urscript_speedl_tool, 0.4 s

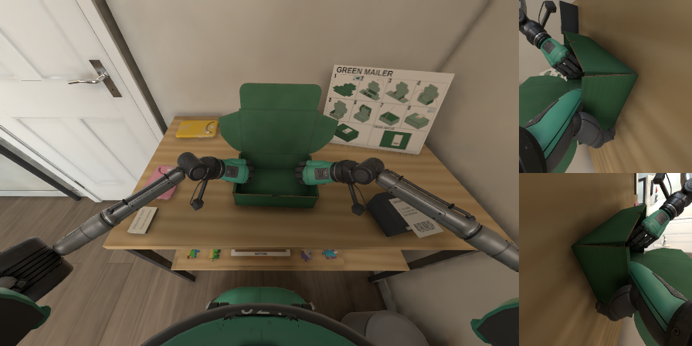R 178 494 388, 7 76 65, -99 11 -2, 27, tips 15 25 124, 21 68 125, 4 67 126, -12 68 121, -28 70 109. L -73 494 397, -2 75 66, -99 -11 10, 27, tips 15 -26 124, 21 -68 125, 4 -67 126, -13 -68 122, -28 -70 109. Base. Head 1 45. Camera 519, 0 77 64, 100 0 0

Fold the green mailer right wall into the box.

speedl(in_tool([-0.024, 0.002, -0.042, 0.00, 0.03, 0.03]), a=5) # right
rq_move(176) # right
set_thumb([-0.001, -0.005, 0.001]) # right
set_index([0.000, 0.005, 0.002]) # right
set_middle([0.000, 0.005, 0.000]) # right
set_ring([0.000, 0.007, 0.000]) # right
set_little([0.000, 0.005, 0.000]) # right
speedl(in_tool([-0.028, 0.002, -0.053, 0.01, 0.07, -0.03]), a=5) # left
rq_move(176) # left
set_thumb([0.000, 0.006, 0.001]) # left
set_index([0.000, -0.005, 0.000]) # left
set_middle([0.000, -0.005, 0.002]) # left
set_ring([0.000, -0.005, 0.000]) # left
set_little([0.000, -0.005, 0.000]) # left
set_base([0.000, 0.000, 0.000])
set_head([0.00, 0.00])
